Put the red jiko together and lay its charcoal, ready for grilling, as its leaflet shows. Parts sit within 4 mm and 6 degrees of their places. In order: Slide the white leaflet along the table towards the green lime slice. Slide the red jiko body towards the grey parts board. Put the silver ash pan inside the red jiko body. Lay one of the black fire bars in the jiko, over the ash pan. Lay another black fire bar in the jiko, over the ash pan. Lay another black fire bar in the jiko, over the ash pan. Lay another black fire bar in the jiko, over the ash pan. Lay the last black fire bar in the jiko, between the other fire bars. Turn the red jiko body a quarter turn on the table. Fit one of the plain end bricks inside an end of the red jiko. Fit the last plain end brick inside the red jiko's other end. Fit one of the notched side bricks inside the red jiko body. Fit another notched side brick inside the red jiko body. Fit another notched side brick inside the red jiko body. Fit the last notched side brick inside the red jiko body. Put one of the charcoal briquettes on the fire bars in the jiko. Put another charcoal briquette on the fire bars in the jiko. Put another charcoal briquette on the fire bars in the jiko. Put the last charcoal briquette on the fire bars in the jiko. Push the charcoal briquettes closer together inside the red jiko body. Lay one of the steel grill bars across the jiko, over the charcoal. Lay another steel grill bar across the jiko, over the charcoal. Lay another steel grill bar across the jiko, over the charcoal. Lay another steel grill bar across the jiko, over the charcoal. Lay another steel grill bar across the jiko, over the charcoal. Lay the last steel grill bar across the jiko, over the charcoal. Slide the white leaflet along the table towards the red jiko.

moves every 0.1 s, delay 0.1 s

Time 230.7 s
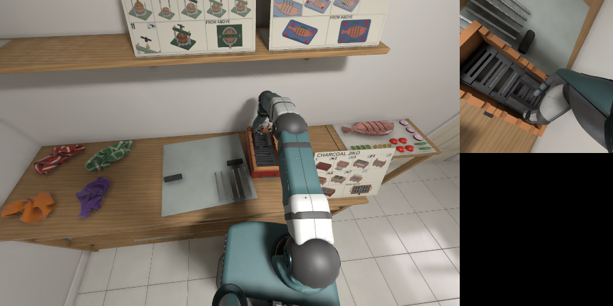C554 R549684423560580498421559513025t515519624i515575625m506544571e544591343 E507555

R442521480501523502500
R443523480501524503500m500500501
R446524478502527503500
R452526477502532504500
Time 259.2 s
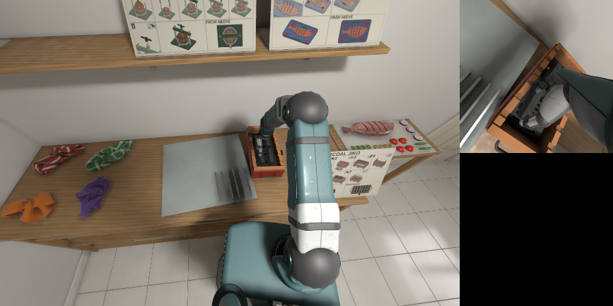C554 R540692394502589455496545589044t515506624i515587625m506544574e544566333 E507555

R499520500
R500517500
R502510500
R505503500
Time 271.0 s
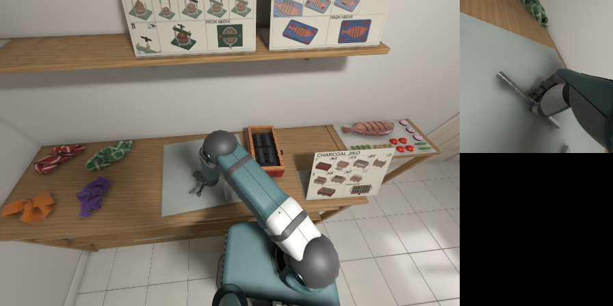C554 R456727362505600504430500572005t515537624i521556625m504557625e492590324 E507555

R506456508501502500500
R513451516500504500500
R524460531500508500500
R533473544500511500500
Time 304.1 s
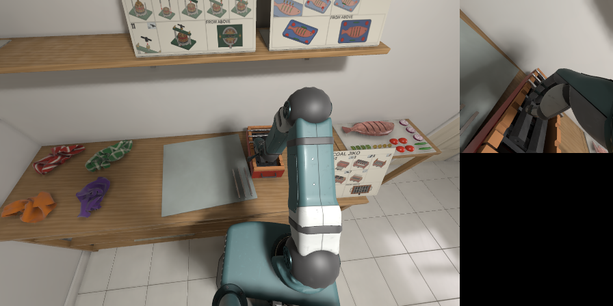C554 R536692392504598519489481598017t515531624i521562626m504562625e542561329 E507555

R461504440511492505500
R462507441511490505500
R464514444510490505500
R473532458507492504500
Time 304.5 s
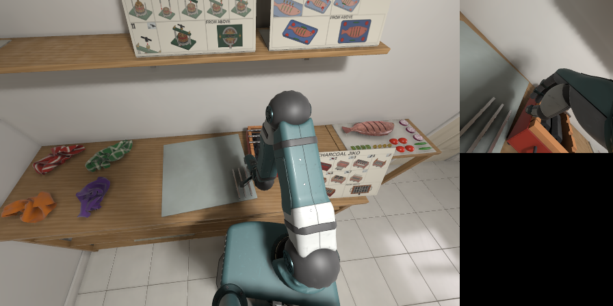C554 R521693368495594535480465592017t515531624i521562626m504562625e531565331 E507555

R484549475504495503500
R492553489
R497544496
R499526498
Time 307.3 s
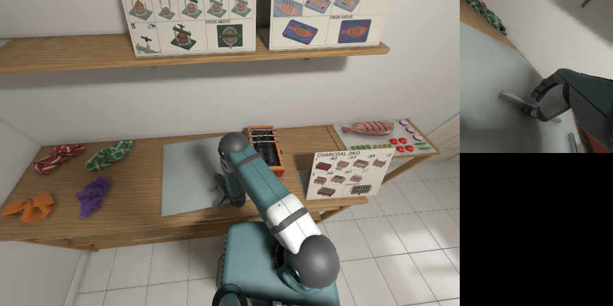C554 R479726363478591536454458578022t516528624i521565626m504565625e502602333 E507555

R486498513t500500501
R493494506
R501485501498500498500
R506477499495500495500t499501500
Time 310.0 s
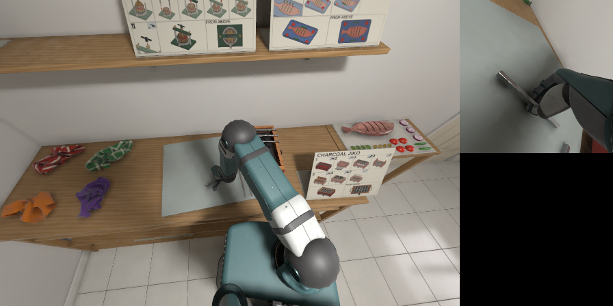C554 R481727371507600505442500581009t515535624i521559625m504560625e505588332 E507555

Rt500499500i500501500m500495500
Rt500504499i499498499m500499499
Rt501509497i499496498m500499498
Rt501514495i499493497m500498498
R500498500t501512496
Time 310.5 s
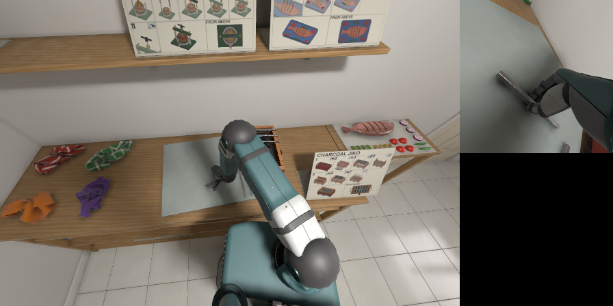C554 R481727371507600505442500581006t515536624i521557625m504557625e505588332 E507555

R500485501i500493498m500496499
R500469501
R500452500
R502441500m501496498
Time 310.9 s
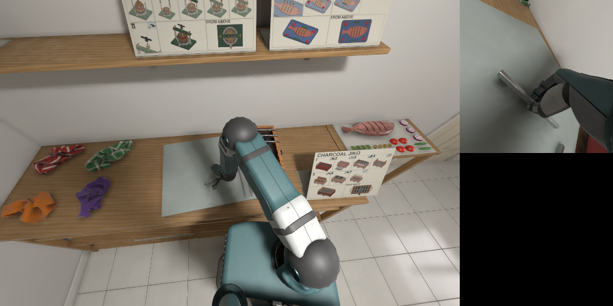C554 R481722371507600505442500581004t515537624i521557625m504557625e506583330 E507555

R506436503500501500500
R515439507500503500500
R533456515500508500500
R550476524499512500500
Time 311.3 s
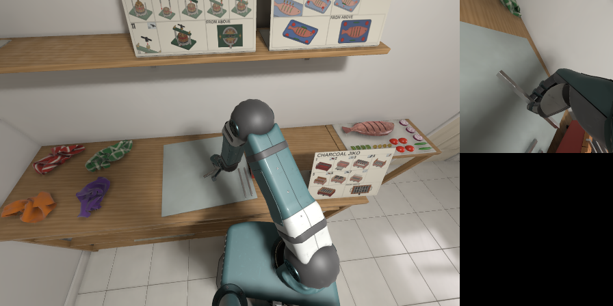C554 R483697372507600506443499582004t515537624i521556625m504557625e512562322 E507555

R560491530499515500500
R562496532500515500500
R564498531500515500500
R564499531500515499500
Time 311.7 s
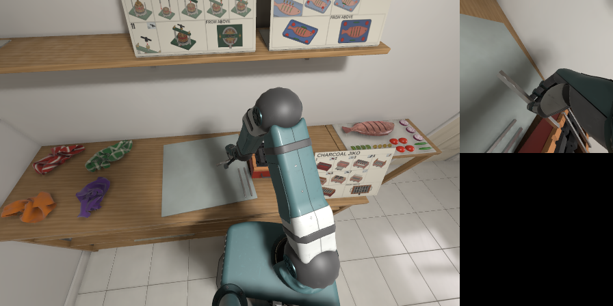C554 R504691382508600504460500592004t515537624i521556625m504557625e525557323 E507555

R565499531500514499500
R565499531501514499500
R563499530501513500500
R561499528501512500500
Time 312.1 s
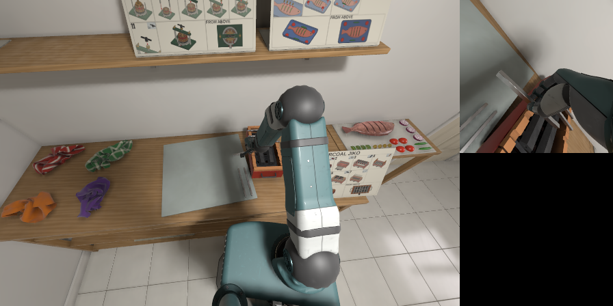C554 R529691395508600502479500598004t515537624i521556625m504557625e538559328 E507555

R552499524500510500500
R541499518500508500500
R524499510
R510500503
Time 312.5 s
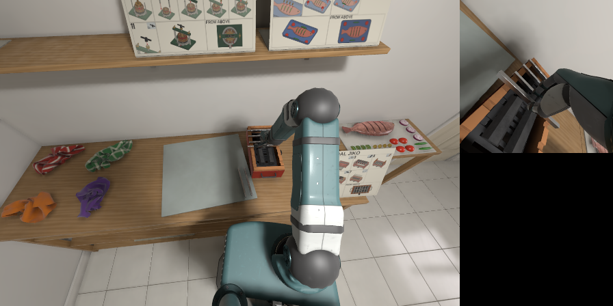C554 R549691404508600501494500600004t515537624i521556625m504557625e548562330 E507555

hold
R501499500
hold
R501499500
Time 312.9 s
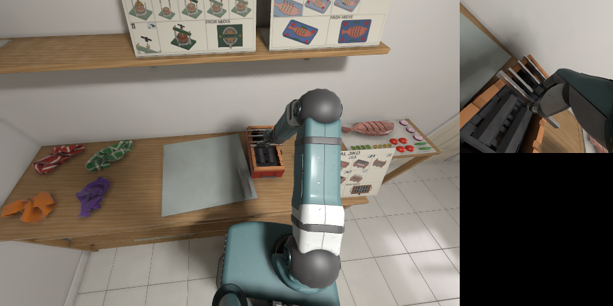C554 R552691405509600501495500600004t515537624i521556625m504557625e550563331 E507555

hold
R501499500500500500500
hold
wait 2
R500508499
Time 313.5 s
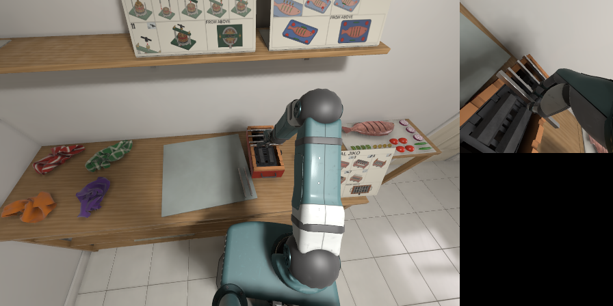C554 R552691405509600501495500600004t515537624i521556625m504557625e550563331 E507555

R500517499499499499500
R500518499
R500513500
R500509500500500500500
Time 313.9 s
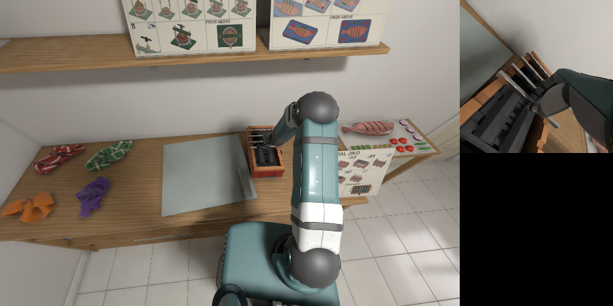C554 R552696405510600500494501600004t515537624i521556625m504557625e550566333 E507555

R500508499
hold
hold
R500500499
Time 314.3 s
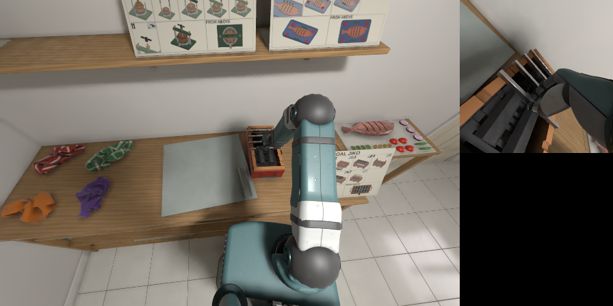C554 R552699405510600500494501600004t515537624i521556625m504557625e550569334 E507555

hold
R500501499t501507498i500494498m500497499
Rt500502499i500498499m500499499
Rt500499500i500501500m500501500
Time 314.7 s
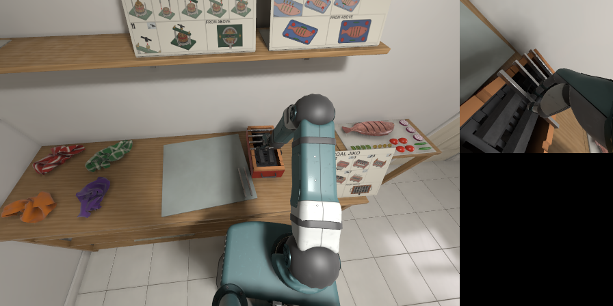C554 R552699405510600500494501600005t515537624i521557625m504557625e550569334 E507555

Rt500497500i500503500m500503500
Rt500496500i500504500m500505500
hold
Ri500503500
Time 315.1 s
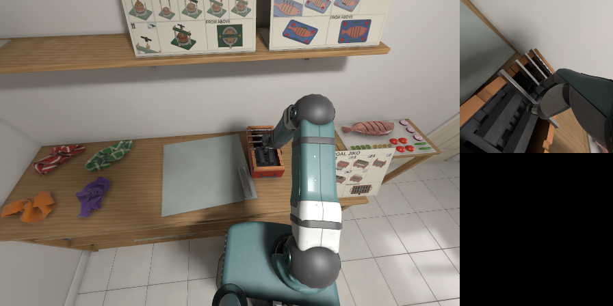C554 R552699405510600500494501600012t515534624i521560625m504561625e550569335 E507555

R500497500
R499486498t500499500
R496476493502500500500
R485479476507499501500
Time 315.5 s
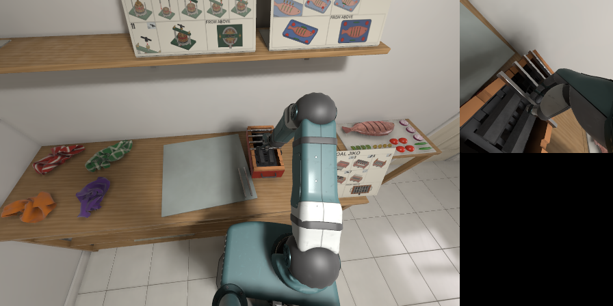C554 R552696404509600500494501600015t515532624i521563625m504563625e550567333 E507555

R474491457513498502500
R466499445516497503500t500499500
R464502442517496504500
R464503442517495505500
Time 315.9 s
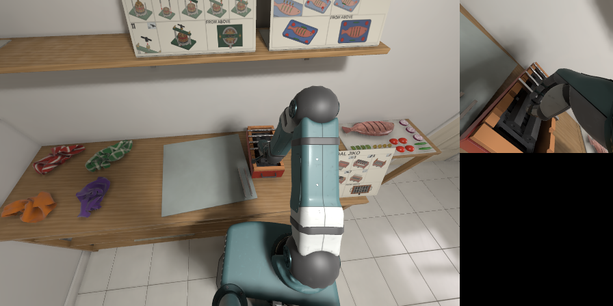C554 R542692388506598518491482598016t515531624i521563625m504563625e546560329 E507555

R464504442517494506500
R464509443517493507500
R467517446515492507500
R477535462511494505500
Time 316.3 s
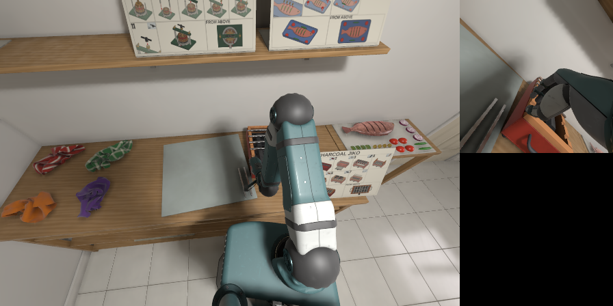C554 R527694366496591541486459590017t515531624i521563625m504563625e536568334 E507555

R487550480506496503500
R494551492
R498540497
R499522498
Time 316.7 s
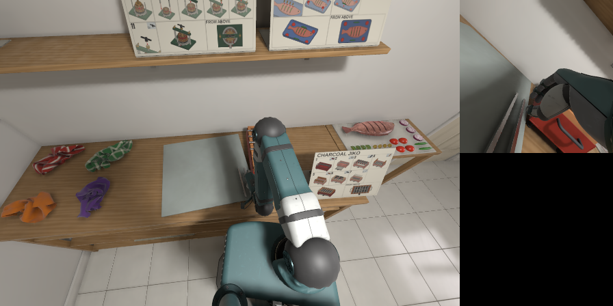C554 R522712358491587548483452586017t515531624i521563625m504563625e529595342 E507555

R500508499
hold
hold
R500510500t500497500i500503500m500503500
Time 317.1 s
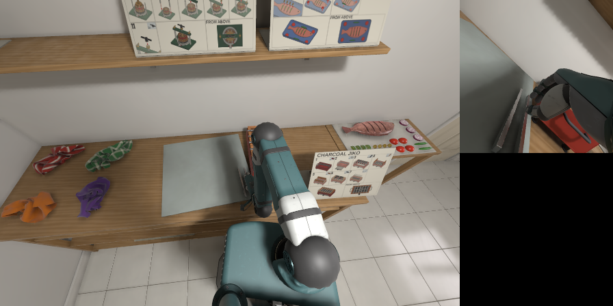C554 R522715358491587548483452586017t515531624i521563625m504563625e529602343 E507555

R500520500
R500523500
R500519501
R500513500
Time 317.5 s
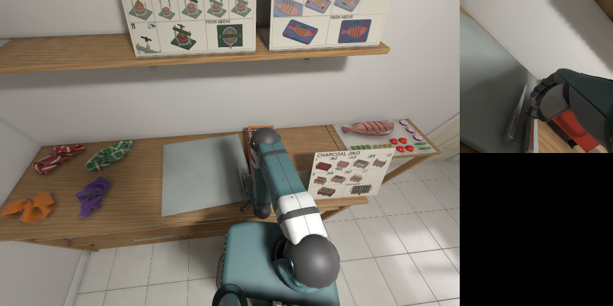C554 R522723358491587548483452586022t515528624i521565625m504566625e529608344 E507555

R498507500
R489503498500497500500
R478501497500494500500
R471500497500492500500t500500501
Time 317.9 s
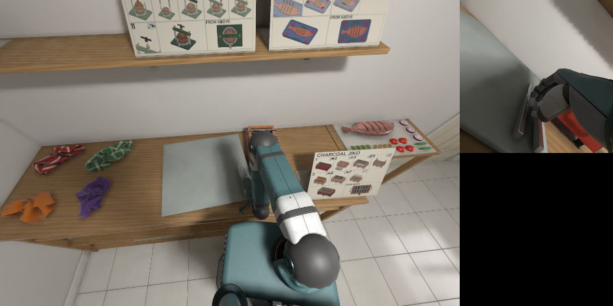C554 R519725358490587547481452585022t515528624i521566625m504566625e527612343 E507555

R469499498500492500500
R469500500500492500500t501500501
R469500503500492500500
R469500506500493500500
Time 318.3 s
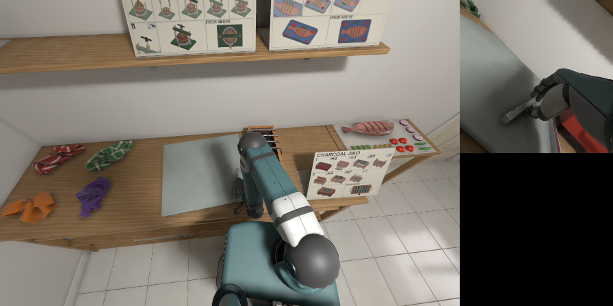C554 R507725357484587546471451582022t514529625i521566625m504566625e518610341 E507555

R470500508500494500500t502499500
R471500511500494501500
R472500513500495500500
R474500516500496500500t501499500
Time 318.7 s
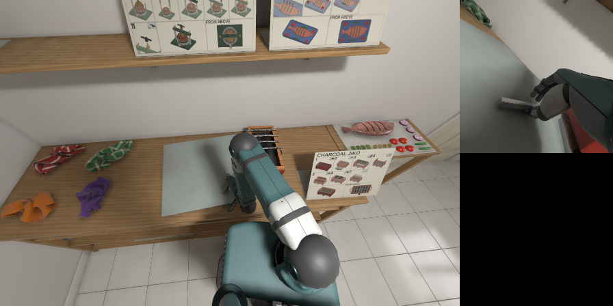C554 R495725361480587544464451580022t515529625i521566625m504566625e510608338 E507555

R475500518500497500500
R477500520500497500500
R480499520500498500500t501499500
R487497514
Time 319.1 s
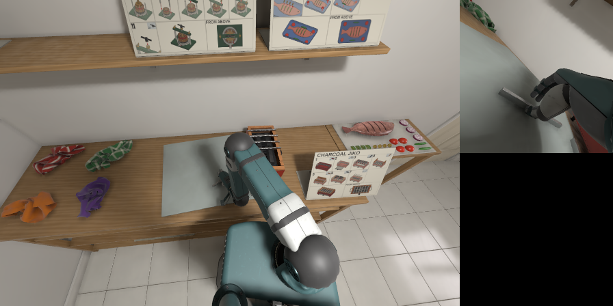C554 R485725369478588543460452578022t516528624i521566625m504566625e506605336 E507555

R494493506t500499500
R501484500496500497500t499500500
R506477500491500493500t499501500
R508483505483499486500
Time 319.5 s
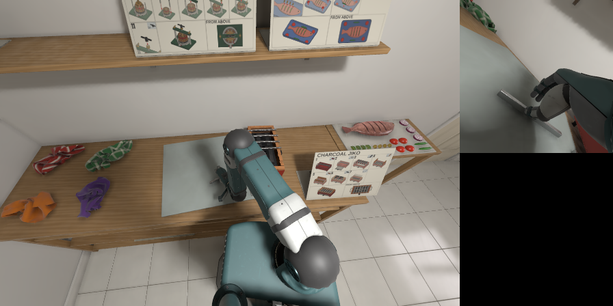C554 R483721371480590540458456579023t516527624i521566625m504566625e506601335 E507555

R509494510477497480500
R508499511476496481500
R507499509480497485500
R504499505488499492500
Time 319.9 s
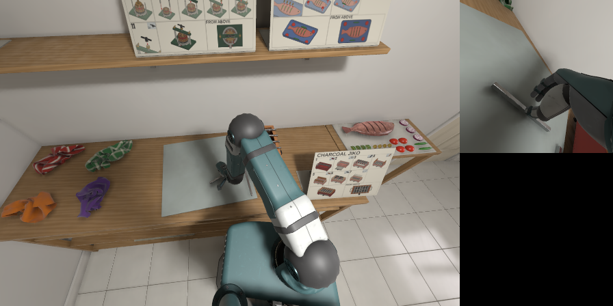C554 R487719373502599512449491585022t515528624i521566625m504566625e510583333 E507555

R502499502495499497500
hold
hold
R501511500500500500500
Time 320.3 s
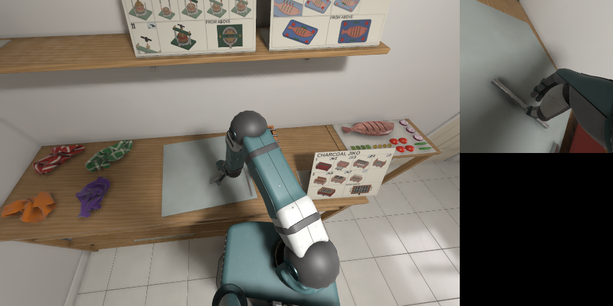C554 R488719374507600505448500585022t515528624i521566625m504566625e511580332 E507555

R501521500
R501523500
R500517500
R501510500
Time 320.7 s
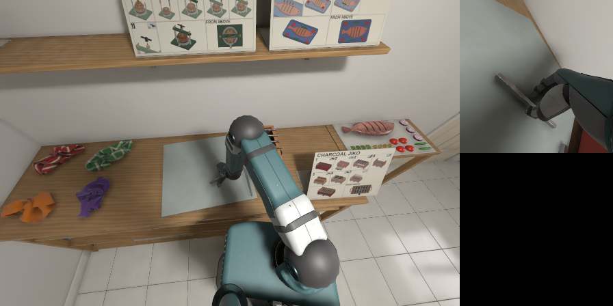C554 R489726374507600504448500585022t515528624i521566625m504566625e510586334 E507555

hold
hold
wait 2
Rt500505500i500496500m500495500
hold
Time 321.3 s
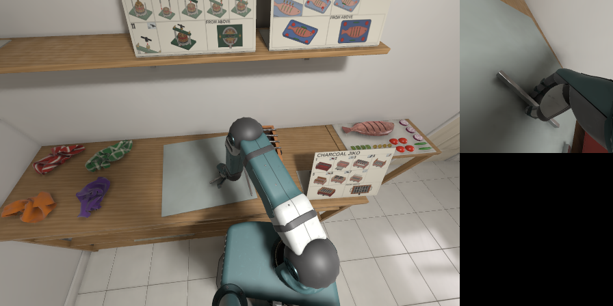C554 R489727374507600505448500585022t515528624i521565625m504566625e510588335 E507555

Rt500505500i500495500m500495500
Rt500505500i500495500m500495500
Rt500504500i500495500m500495500
Rt500505500i500494500m500495500
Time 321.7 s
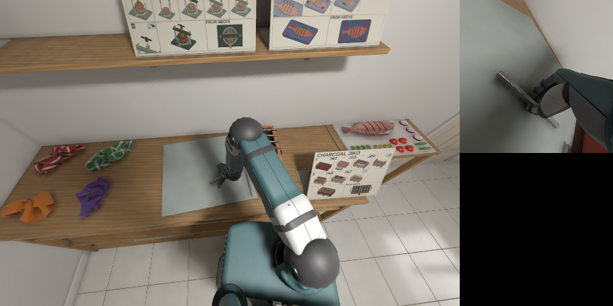C554 R489727374507600505448500585009t515535625i522560626m504559625e510588335 E507555

Rt500500499i500494500m500499500
Ri500494500
Rt500505499i499497499m500498499
Rt501511497i499495497m500496498
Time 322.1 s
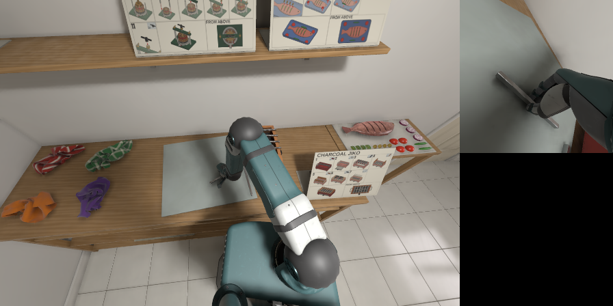C554 R488727374507600505448499585007t515534624i522556627m504557626e510588335 E507555

R501499499t501515496i499493496m500495498
R500486499i499492497
R500469500m500495498
R500451501
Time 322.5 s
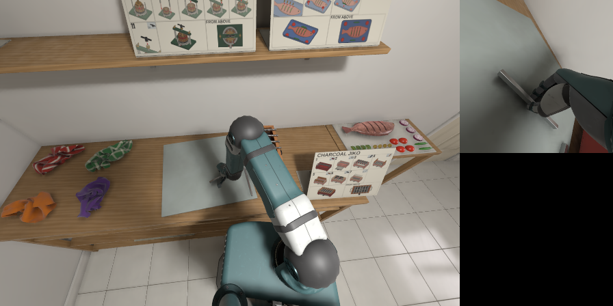C554 R489724374507600505448500585004t515537624i521557626m504557626e510586334 E507555

R502439501
R507435502500501500500
R517439505500503499500
R536457511500508499500
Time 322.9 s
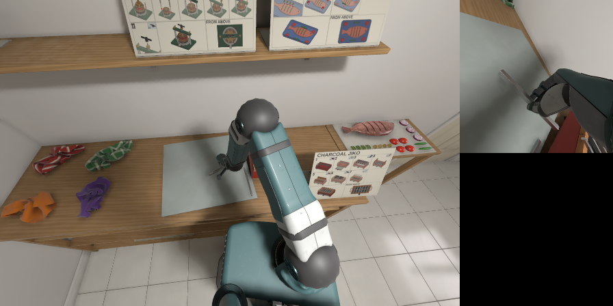C554 R490700374507600505448499586004t515537624i521557626m504557626e515566326 E507555

R555476517500513500500
R565491520499515500500
R567497521500515499500
R569499521500515499500
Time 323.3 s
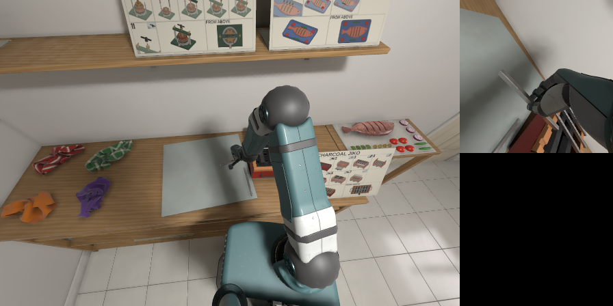C554 R511691381508600503464500593004t515537624i521557626m504557626e527556323 E507555

R569499521500516500500
R569499521500515500500i500490496
R566499520501514499500
R557498516501511499500
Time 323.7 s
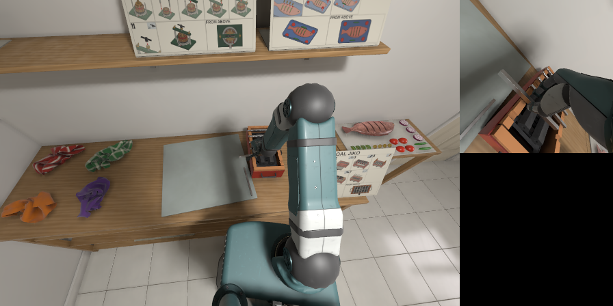C554 R538691389509600501485500599004t515537624i521556626m504557626e541556326 E507555

R544498512500509499500
R527499507
hold
hold
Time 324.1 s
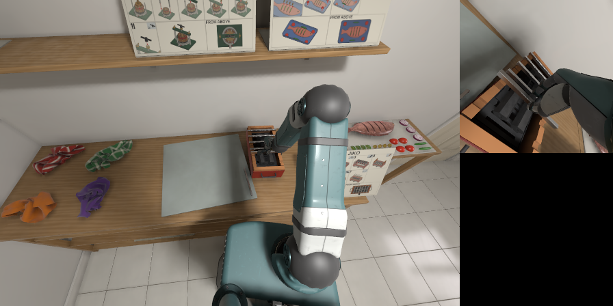C554 R552690393509600500495500600004t515537624i521556626m504557626e549558327 E507555

hold
R502508499499500499500
R502517499497499499500
R501518500497499499500
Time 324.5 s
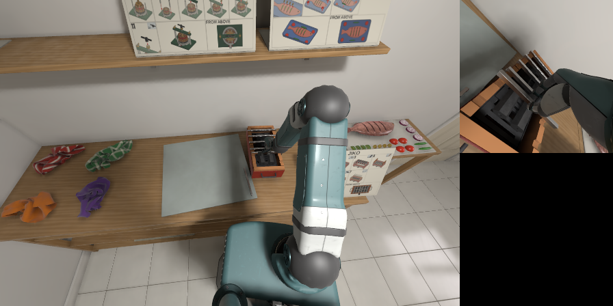C554 R553693393510599499494501600004t515537624i521556626m504557626e550559328 E507555

R500514500498499499500
R500509500
R500508500
hold
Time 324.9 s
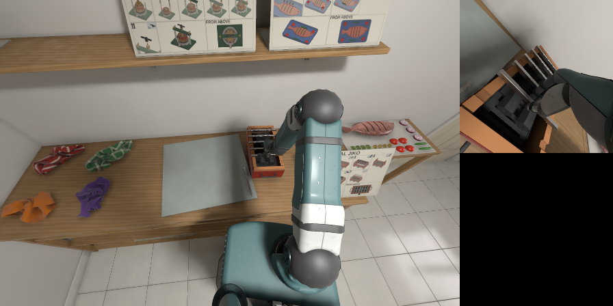C554 R553698393511599497493504600004t515537624i521556626m504557626e550563331 E507555

hold
hold
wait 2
R500501499t500506498i500496499m500497499
Rt500499500i500499500m500499500
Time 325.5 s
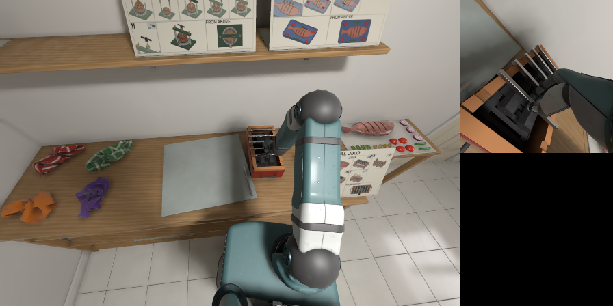C554 R553699393511599497493504600004t515537624i521556625m504556625e551564332 E507555

Rt500498500i500502500m500502500
R500501499499500500500t500496500i500504500m500504500
Rt500495500i500506500m500506500
Ri500506500m500506500
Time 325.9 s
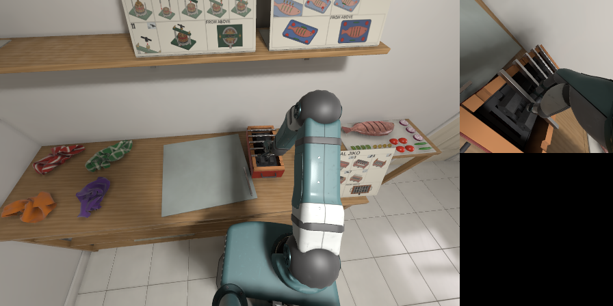C554 R553699393511599497493504600009t515535624i522559626m504559626e551564332 E507555

Rt500498500i500503500m500503500
R500498501
R500488501i500499500m500499500
R500476499501500500500
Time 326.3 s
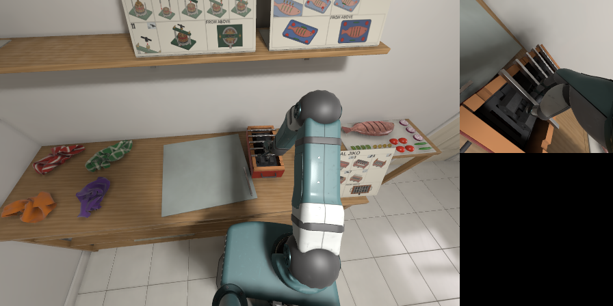C554 R553699393511599496493504600018t515531624i522564626m504564626e551564332 E507555

R495469487504501501500
R488472473509501502500
R480486458514500503500
R475502448517500504500
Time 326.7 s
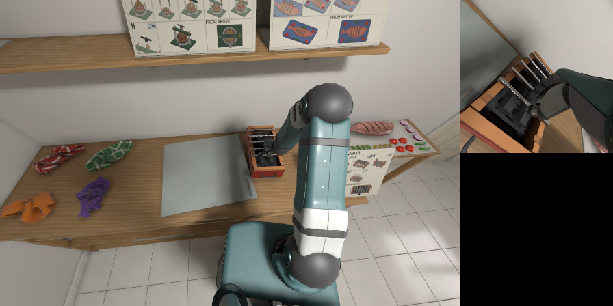C554 R551689388510600502494498600017t515531624i522563626m504563626e549555325 E507555

R473511443518499505500
R473513443518498505500
R474519445517497506500
R476528450516497506500
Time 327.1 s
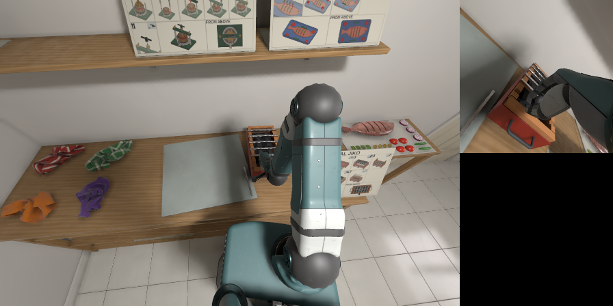C554 R541690367504596527494473596017t515531625i522563626m504563626e544559328 E507555

R483541466511497505500
R491551483506498503500
R497549494
R499538497
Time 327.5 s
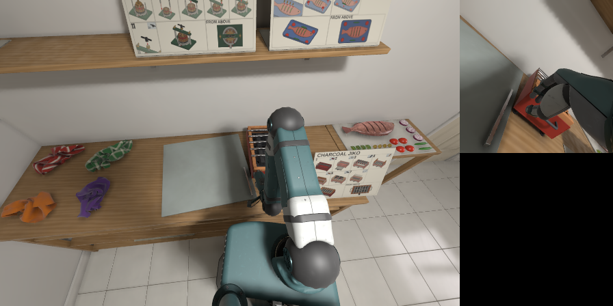C554 R534705354497591542492458590017t515531625i522563626m504563626e538588342 E507555

R499522499
hold
hold
hold
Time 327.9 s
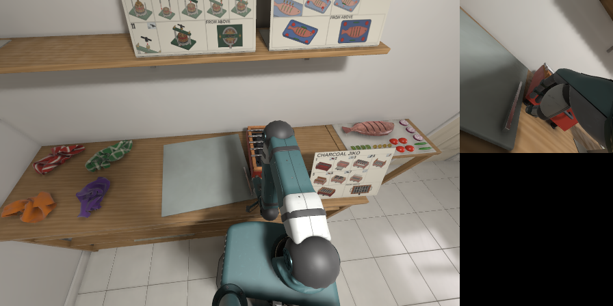C554 R533716353496590542492457590017t515531625i522563626m504563626e538601344 E507555

R501510500t500498500i500503500m500503500
R501520500
R501523499t500498500
R500519499
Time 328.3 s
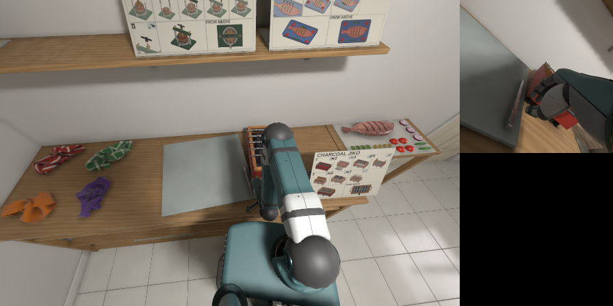C554 R533720353496591542492457590020t515529625i522565626m504565626e538605345 E507555

R500512500500500500500
R499507500
R490503498500497500500
R479501496500493500500
